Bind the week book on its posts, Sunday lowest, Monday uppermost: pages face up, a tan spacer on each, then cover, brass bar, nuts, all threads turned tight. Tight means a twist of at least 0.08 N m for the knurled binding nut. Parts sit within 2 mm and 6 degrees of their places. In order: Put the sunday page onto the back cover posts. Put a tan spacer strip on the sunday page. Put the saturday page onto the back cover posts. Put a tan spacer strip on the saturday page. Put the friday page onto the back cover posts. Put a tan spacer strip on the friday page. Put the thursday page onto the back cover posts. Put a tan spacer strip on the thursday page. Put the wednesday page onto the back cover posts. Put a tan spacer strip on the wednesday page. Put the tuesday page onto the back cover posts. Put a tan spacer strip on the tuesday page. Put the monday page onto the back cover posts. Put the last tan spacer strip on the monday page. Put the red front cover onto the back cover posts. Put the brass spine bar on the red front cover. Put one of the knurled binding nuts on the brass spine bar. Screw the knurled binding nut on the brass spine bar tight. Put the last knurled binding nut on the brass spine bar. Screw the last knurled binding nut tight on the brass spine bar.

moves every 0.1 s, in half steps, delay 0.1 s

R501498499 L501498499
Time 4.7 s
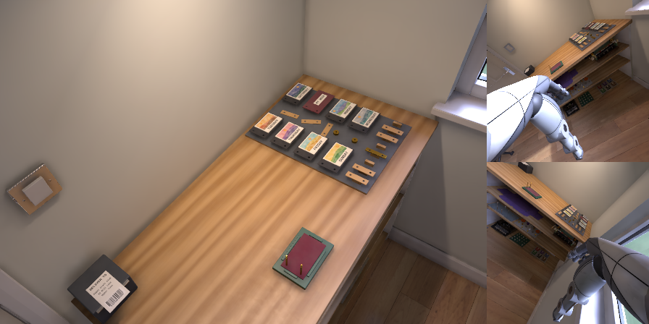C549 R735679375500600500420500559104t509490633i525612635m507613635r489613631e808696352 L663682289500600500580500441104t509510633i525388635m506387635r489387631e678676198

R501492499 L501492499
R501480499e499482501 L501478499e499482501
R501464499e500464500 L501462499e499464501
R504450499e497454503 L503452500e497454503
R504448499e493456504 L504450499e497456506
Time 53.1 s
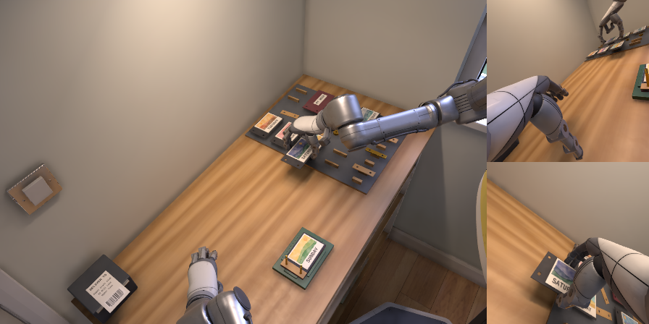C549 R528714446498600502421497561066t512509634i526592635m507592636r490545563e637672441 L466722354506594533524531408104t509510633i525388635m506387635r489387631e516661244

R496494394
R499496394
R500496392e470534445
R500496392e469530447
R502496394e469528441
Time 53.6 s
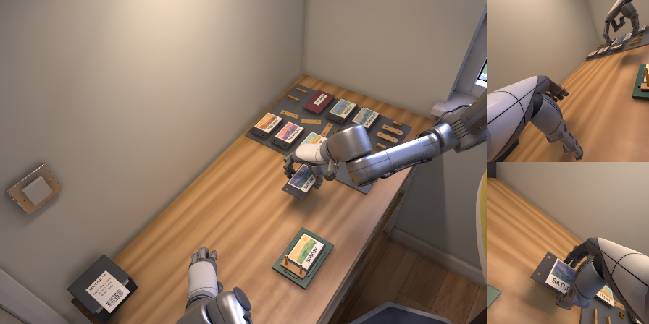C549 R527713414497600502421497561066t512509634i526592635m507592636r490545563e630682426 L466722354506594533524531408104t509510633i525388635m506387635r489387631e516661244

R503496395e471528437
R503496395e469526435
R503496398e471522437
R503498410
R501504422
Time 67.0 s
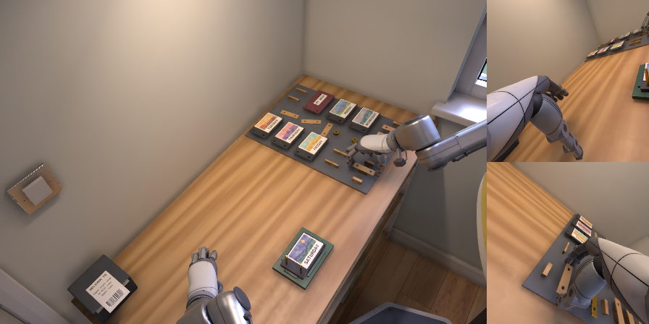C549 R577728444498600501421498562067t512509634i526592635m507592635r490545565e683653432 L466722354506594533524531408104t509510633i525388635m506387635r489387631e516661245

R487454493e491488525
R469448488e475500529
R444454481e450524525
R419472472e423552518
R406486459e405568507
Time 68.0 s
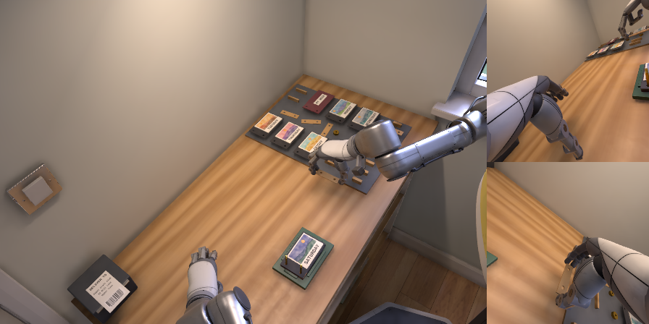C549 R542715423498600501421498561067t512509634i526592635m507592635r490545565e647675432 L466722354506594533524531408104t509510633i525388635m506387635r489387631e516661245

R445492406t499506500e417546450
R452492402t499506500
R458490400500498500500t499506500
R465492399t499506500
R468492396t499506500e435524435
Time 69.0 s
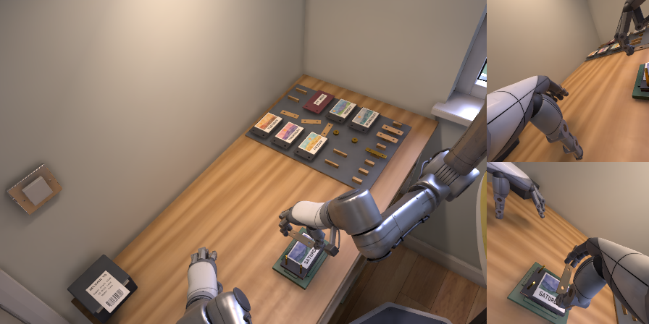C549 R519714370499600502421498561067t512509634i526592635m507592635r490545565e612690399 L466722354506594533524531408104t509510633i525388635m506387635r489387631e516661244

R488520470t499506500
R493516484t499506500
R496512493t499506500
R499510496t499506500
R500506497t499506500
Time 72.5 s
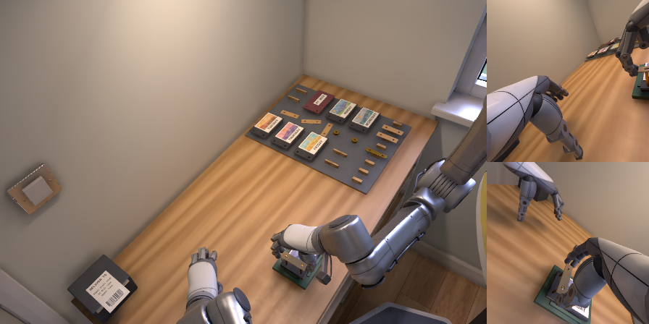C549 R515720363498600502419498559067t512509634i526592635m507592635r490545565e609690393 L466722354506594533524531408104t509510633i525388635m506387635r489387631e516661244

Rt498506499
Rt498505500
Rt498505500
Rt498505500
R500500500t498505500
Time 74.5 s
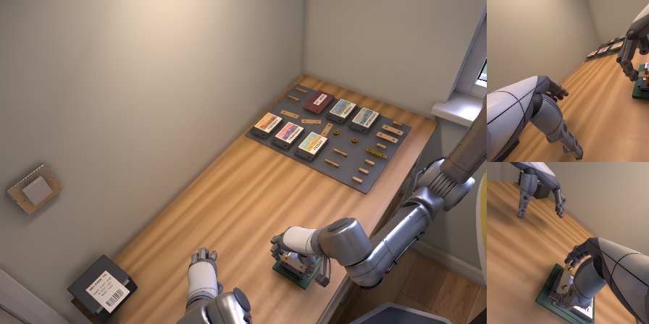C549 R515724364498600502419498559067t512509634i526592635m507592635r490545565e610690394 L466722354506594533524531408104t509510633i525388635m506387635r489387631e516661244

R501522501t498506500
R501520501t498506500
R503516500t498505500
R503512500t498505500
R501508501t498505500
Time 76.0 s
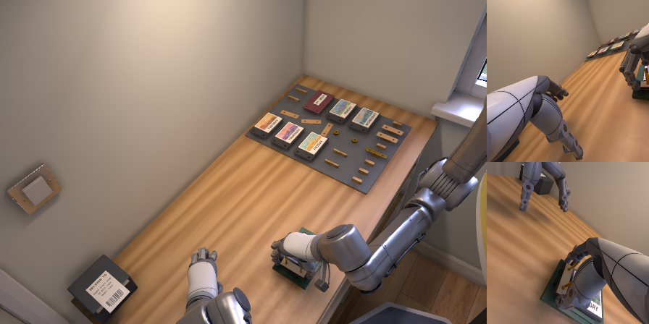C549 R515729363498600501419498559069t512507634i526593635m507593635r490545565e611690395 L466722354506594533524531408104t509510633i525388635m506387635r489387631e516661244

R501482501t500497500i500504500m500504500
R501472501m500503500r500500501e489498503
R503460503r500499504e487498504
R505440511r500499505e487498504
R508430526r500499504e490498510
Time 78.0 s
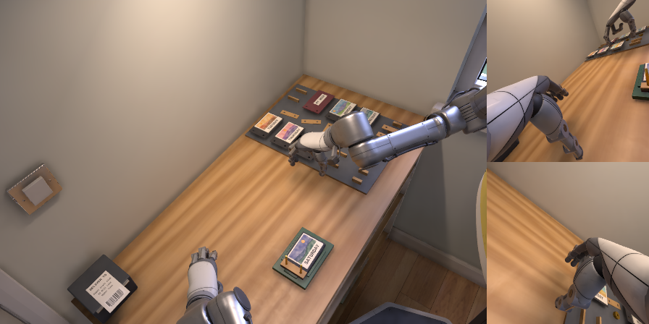C549 R534717446498600501420498561075t511505634i526597635m507597635r490544571e642670442 L466722354506594533524531408104t509510633i525388635m506387635r489387631e516661244

R527504604e529456542
R525504600501502501500e523458539
R524504595
R520506580
R515508560
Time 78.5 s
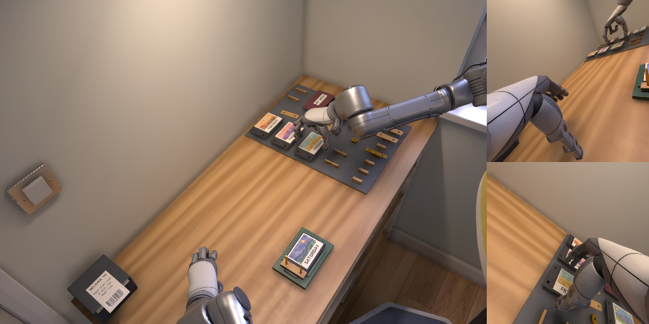C549 R539719470498600501421498561075t511505634i526597635m507597635r490544571e649659452 L466722355506594533524531408104t509510633i525388635m506387635r489387631e516661244

R510512537
R507514519
hold
R501502499
hold
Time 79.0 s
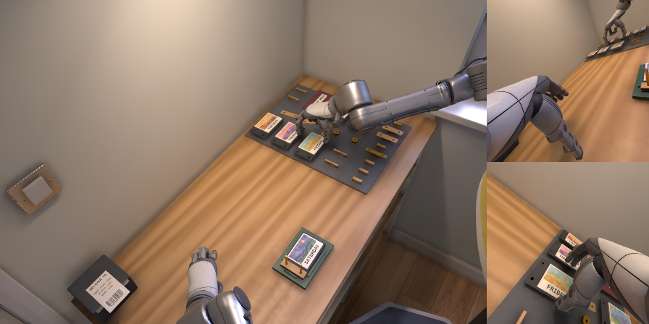C549 R541722475498600501421497561075t511505634i526597635m507597635r490544571e650658453 L466722355506594533524531408104t509510633i525388635m506387635r489387631e516661244

hold
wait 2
R502496496
R500496494
hold
hold
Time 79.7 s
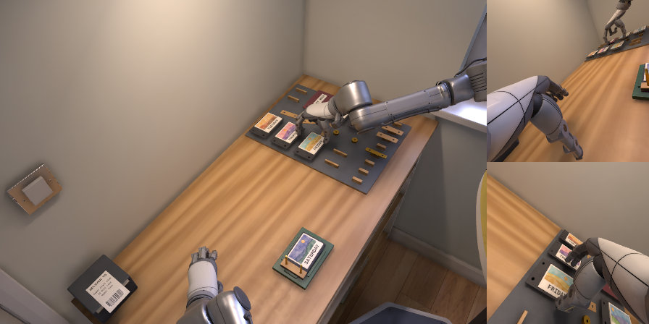C549 R541722475498600501421497561075t511505634i526597635m507597635r490544571e650659452 L466722355506594533524531408104t509510633i525388635m506387635r489387631e516661244

hold
R500510497
R500522497
R501526499
R501526499501502499500
R503522497
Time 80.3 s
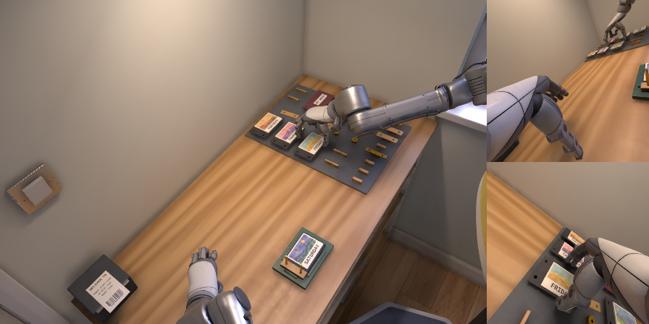C549 R541727475498600501421498561075t511505634i526597635m507597635r490544571e648661450 L466722355506594533524531408104t509510633i525388635m506387635r489387631e516661244

R503516497500500500500
R501510499
R501506499
hold
hold
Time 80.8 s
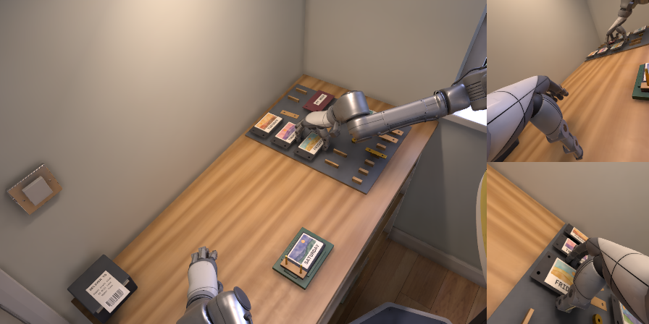C549 R541731475498600501421498562075t511505634i526597635m507597635r490544571e648663449 L466722355506594533524531408104t509510633i525388635m506387635r489387631e516661244

R500498497
hold
Rt500502500i500498500m500498500
Rt501505500i500495500m500495500
Rt501505500i500495500
Rt501505500i500495500m500495500
Rt500501500i500499500m500499500
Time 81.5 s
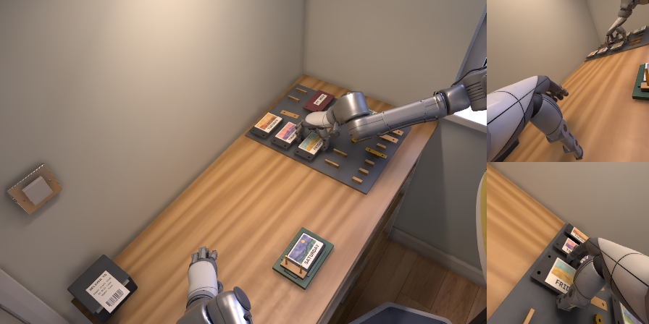C549 R540731475498600501421498562067t512509634i526592635m507592635r490544571e648663449 L466722355506594533524531408104t509510633i525388635m506387635r489387631e516661244

Rt500505500i500498500m500498499r500500499
Rt500508500i499497500m500497499r500500497
Rt500508500
Rt500508500r500500497
Rt500507500i500496500r500500497
Rt500507500r500500497
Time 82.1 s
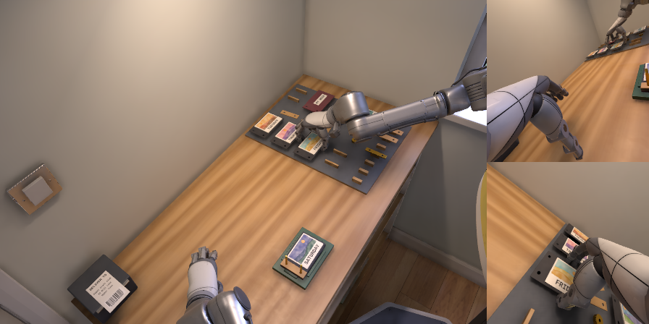C549 R540731475498600501421498562066t512510634i526592635m507592635r490544566e648663449 L466722355506594533524531408104t509510633i525388635m506387635r489387631e516661244

R501496499
R501490499t500507500r500501497
R501480499
R502468496
R500460492e501482518
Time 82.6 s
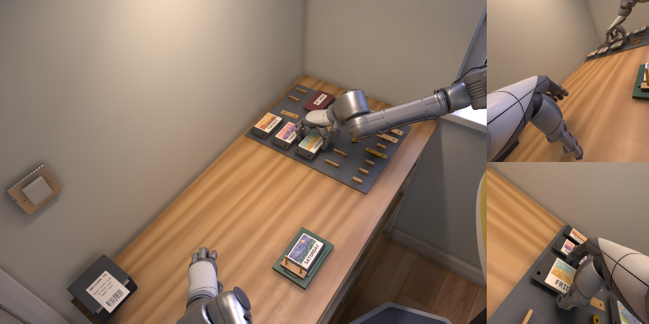C549 R540727474498600501421498562066t512509634i526592635m507592635r490545563e649662450 L466722355506594533524531408104t509510633i525388635m506387635r489387631e516661244

R494450479
R487446460
R478460433t500507500r499501499
R470478410t500507500
R465486399t500507500
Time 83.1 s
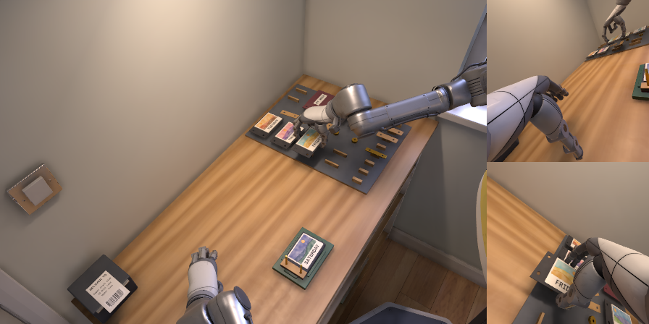C549 R536717461498600501421498562066t512509634i526592635m507592635r489546562e646663449 L466722355506594533524531408104t509510633i525388635m506387635r489387631e516661244

R463490397500498500500t500507500e453542468
R465492399t500507500e449540466
R466492397t500507500e447542459
R469492394t500507500e446542452
R472492395t500507500e446540449
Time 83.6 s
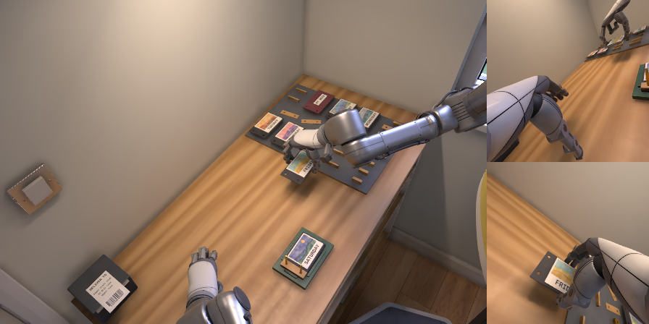C549 R525715430498600502421497561066t512509634i526592635m507592635r489546562e633675438 L466722354506594533524531408104t509510633i525388635m506387635r489387631e516661244

R476492396t500507500e448536448
R480492395t500507500e452534443
R487492394500498500500t500507500e458532441
R497492392t500507500e465528440
R511492393t500507500e478526439
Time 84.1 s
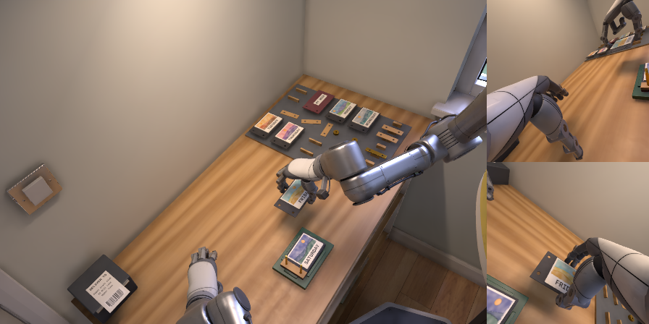C549 R521713404498600502421497561066t512509634i526592635m507592635r489546562e622684422 L466722354506594533524531408104t509510633i525388635m506387635r489387631e516661244

R523494399t500507500e489522439
R527496409t499507500e494518445
R525500421t499507500
R516510441t499507500m499497500
R504520460t499507499
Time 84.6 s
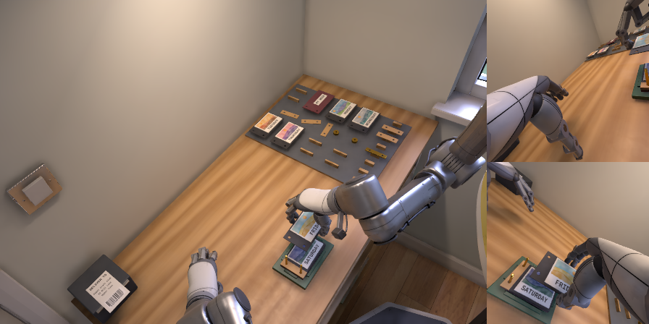C549 R526713381498600502421497561066t512509634i526592635m507592635r489546562e621689408 L466722354506594533524531408104t509510633i525388635m506387635r489387631e516661244

R498522477t499507499
R497516489t499507500
R497510494t499507500
R500506497t499507500
R501504499t499507500
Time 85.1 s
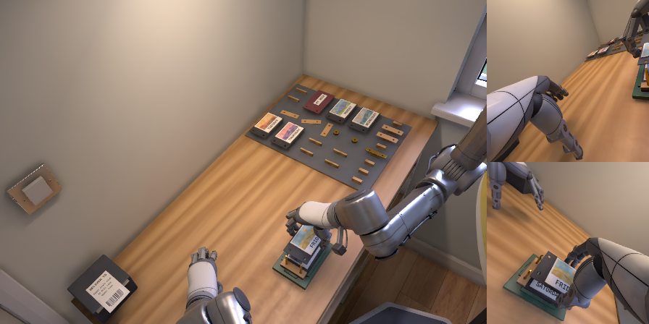C549 R525717377498600502421497561066t512509634i526592635m506592635r489546562e620689405 L466722354506594533524531408104t509510633i525388635m506387635r489387631e516661244

Rt499507500
Rt499507500
Rt499507500m501497500
Rt499507500
Rt499507500
R503498503t499507500
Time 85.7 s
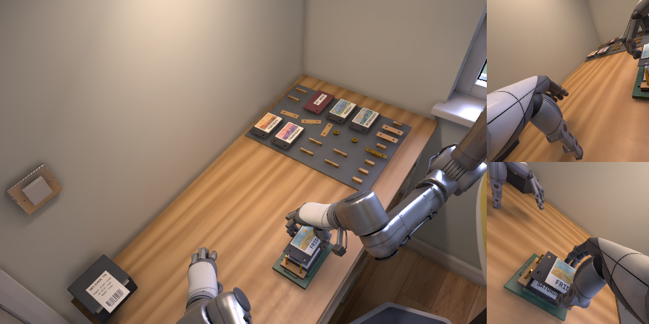C549 R525718377498600502420498561066t512509634i526592635m507592635r489546562e620689405 L466722354506594533524531408104t509510633i525388635m506387635r489387631e516661244

Rt499507500
Rt499507499
Rt499507499
Rt499507500
Rt499507500
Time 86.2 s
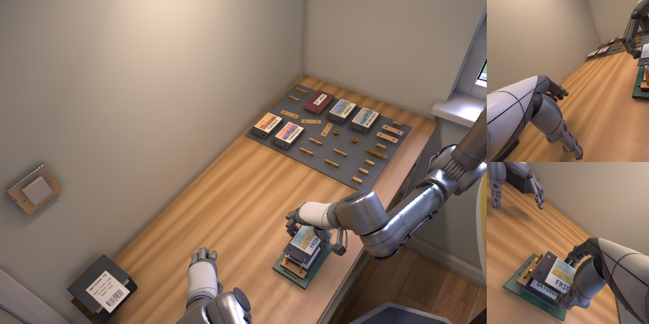C549 R526718378498600502420498561066t512510634i526592635m507592635r489546562e620689405 L466722354506594533524531408104t509510633i525388635m506387635r489387631e516661244

R501500499t499507500
R497498494t499507500i500497500
R496498490t499507500m499497500
R493500487t499507500
R495502489t499507500
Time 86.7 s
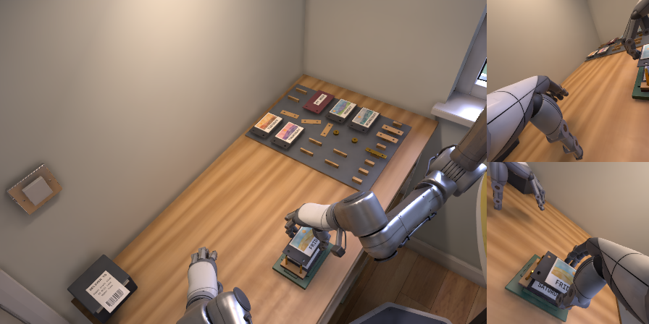C549 R525718376498600502420498561066t512509634i526592635m507592635r489546562e619690403 L466722354506594533524531408104t509510633i525388635m506387635r489387631e516661244

R499504493t499507500
R500504497t498507500
R501504499t498507500
R501502499t498507499
R501502499t498507499
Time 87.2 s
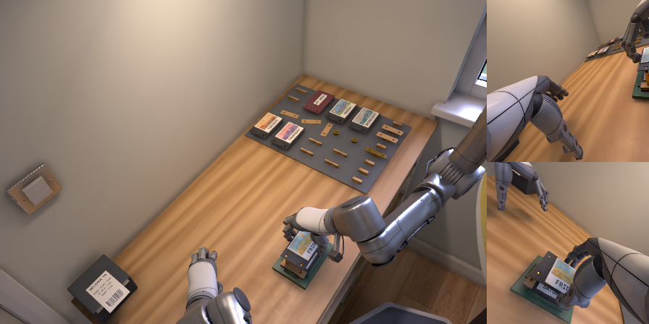C549 R524719375498600502420498561066t512509634i526592635m507592636r489546562e618690402 L466722354506594533524531408104t509510633i525388635m506387635r489387631e516661244

Rt498507499
R501500504t498507500
Rt498507500e496498507
R506498500t498507500
R506500497t498507500
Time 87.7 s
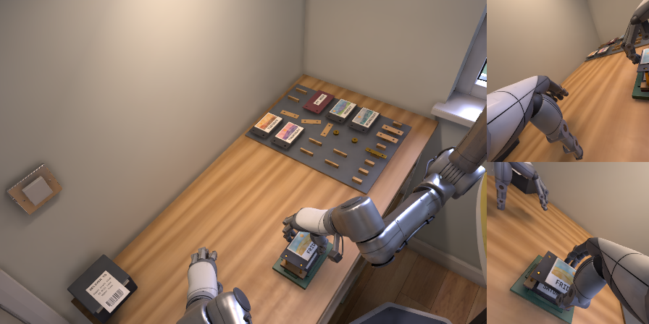C549 R523719375498600502420497561066t512509634i526592635m507592636r489546562e618690403 L466722354506594533524531408104t509510633i525388635m506387635r489387631e516661244

R503502500t498507500
R500502500t498507500
Rt498507500
Rt498507500
Rt498507499
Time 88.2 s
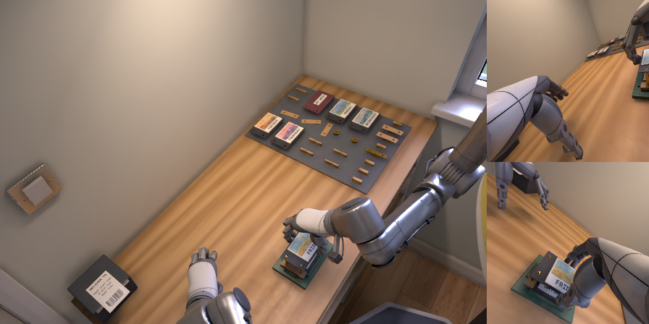C549 R523720374498600502420498561066t512509634i526592635m507592636r489546562e618690403 L466722354506594533524531408104t509510633i525388635m506387635r489387631e516661244

Rt498507499
R503500500t498507499
Rt498507500m501497500
R501500501t498507500
R501500504t498507500
R503502503t498507500
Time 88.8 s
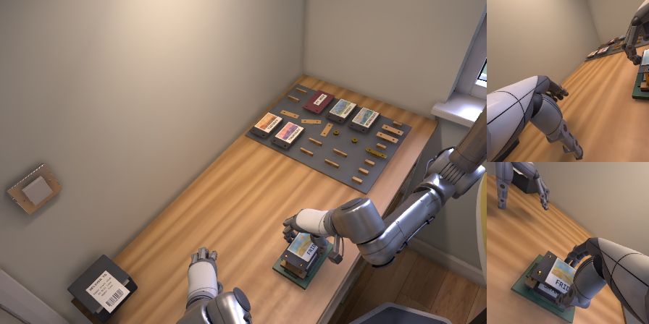C549 R523720375498600502420498561066t512510634i526592635m508592636r489546562e618690403 L466722354506594533524531408104t509510633i525388635m506387635r489387631e516661244

R506502500t498507499
Rt498507499
R501500499t498507499
R500502500t498507500
R501502501t498507500m499496499
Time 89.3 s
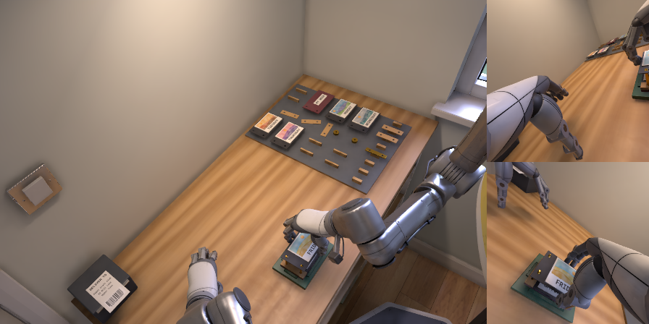C549 R524721374498600502420498561066t512510633i526592635m508592636r489546562e619690403 L466722354506594533524531408104t509510633i525388635m506387635r489387631e516661244

Rt498507500
R503502500t498507500
R503502500t498507500m500497500
R503502500t498507500
R501508501t498507500
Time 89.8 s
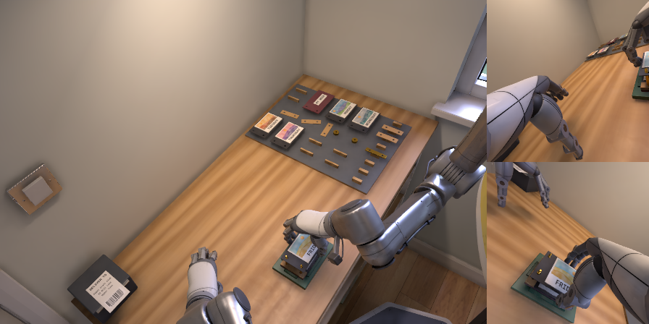C549 R524722375498600502420498561066t512509634i526592635m507592635r489546562e619690403 L466722354506594533524531408104t509510633i525388635m506387635r489387631e516661244

R501518501t498507500
R503522500t498507500
R503524500t498507500e500500506
R501522501t498507499e498500507
R501516501t498507499e498500504
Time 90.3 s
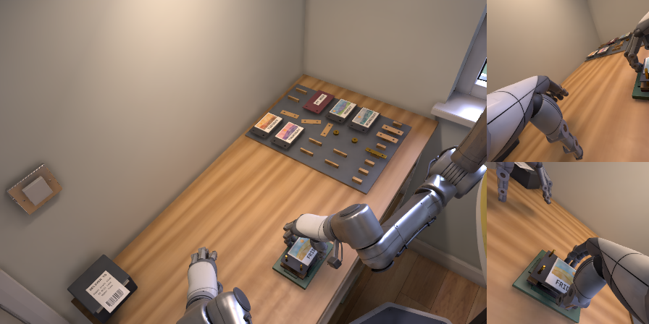C549 R524727375498600502420498561066t512509634i526592635m507592636r489546562e620690404 L466722354506594533524531408104t509510633i525388635m506387635r489387631e516661244

R503508500t498507499
Rt498507500
Rt498507500
Rt498507500
R501500501t498507500
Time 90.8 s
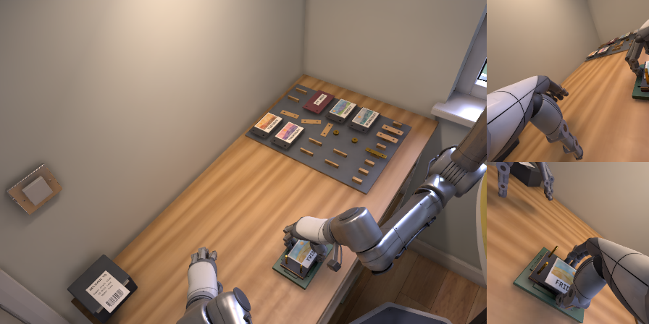C549 R524729375498600502420498561067t512509634i526592635m507592636r489546562e620690404 L466722354506594533524531408104t509510633i525388635m506387635r489387631e516661244

Rt499504500i500498500m500498500
R501496501t500501500i500501500m500500501
Rt500499500m500501500
R503496500i500501500
R503492500t500499500i500501500m500501499
R503486500t500499500i500502500m500502500
R501476499t499497500i500503500m500504500
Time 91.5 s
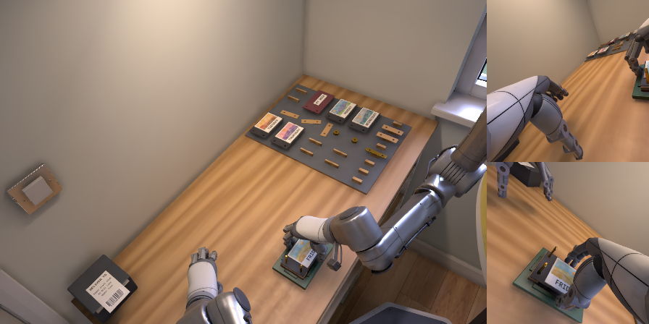C549 R524728375498600502420498561070t512508634i526594635m507594635r489546562e620690404 L466722354506594533524531408104t509510633i525388635m506387635r489387631e516661244

R500466500m500503500r500499503
R504452507r500499505
R508436517r500499506e490498510
R516442540r500499505e501494530
R526470571r501499504e525488550
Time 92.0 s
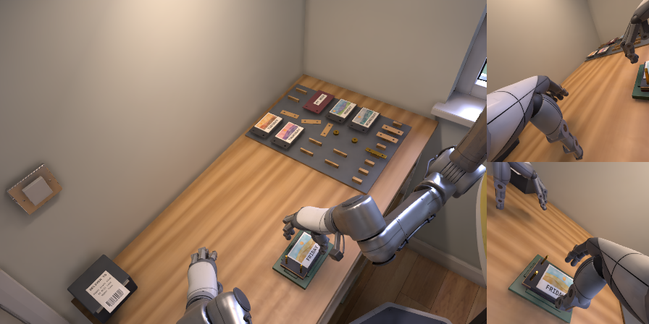C549 R524716377498600501420497560075t511505634i526596635m507597636r489544568e619689406 L466722354506594533524531408104t509510633i525388635m506387635r489387631e516661244

R534492594e548482565
R535502601e553476571
R535504601e555472569
R535504599e558466567
R538504596e559462565
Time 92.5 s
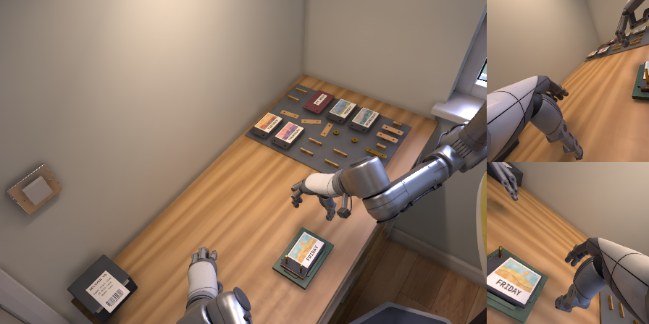C549 R533714403498600501420498560075t511505634i526596635m507597636r490544571e634682425 L466722354506594533524531408104t509510633i525388635m506387635r489387631e516661244

R541504596e562456563
R547502593e565452557
R553502593e569446553
R557504589e569442547
R561504585500500500500e571438543
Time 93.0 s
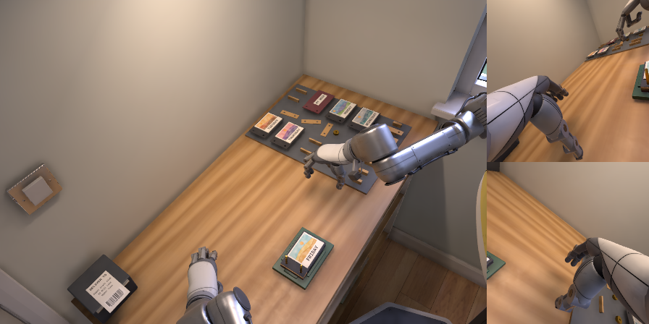C549 R545716429498600501420498560076t511505634i526596635m507597636r490544571e653668440 L466722354506594533524531408104t509510633i525388635m506387635r489387631e516661244

R566504581e573434536
R570504577e571430529
R574504573e570428522
R577504567
R582504563
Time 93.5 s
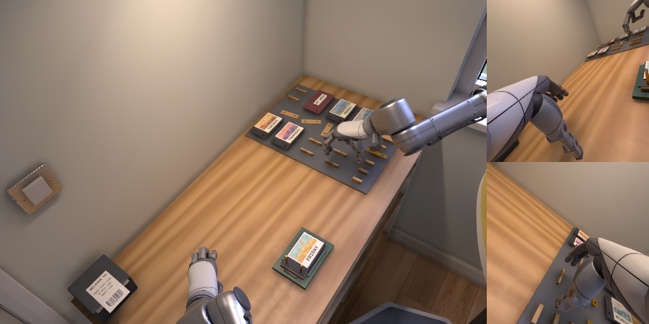C549 R563717450498600501420498560076t511505634i526596635m507597636r490544571e673649447 L466722354506594533524531408104t509510633i525388635m506387635r489387631e516661245

R587504560
R588502558
R588502558e554434493
R588504555e548438490
R586504553503498500500
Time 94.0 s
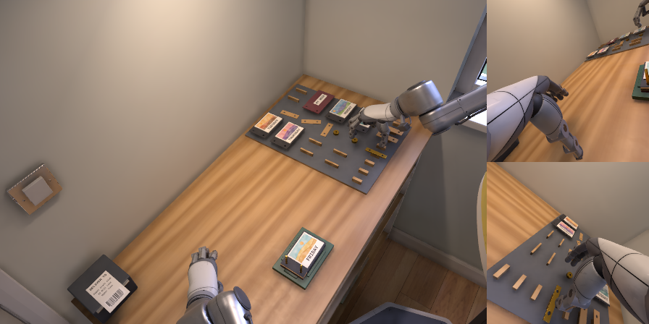C549 R587718467498600501420498560076t511505634i526596635m507597636r490544571e689630445 L467722354506594533524531408104t509510633i525388635m506387635r489387631e516661245

R575504547
R561508539500500500500
R543512525
R524514513
R511514503
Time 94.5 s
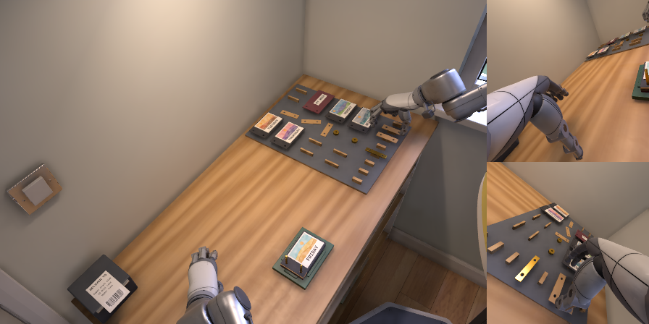C549 R603721478498600501420498559076t511505634i526596635m507597636r490544571e696624441 L467722355506594533524531408104t509510633i525388635m506387635r489387631e516661245

hold
hold
R501498499
R501498499
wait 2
R499496496
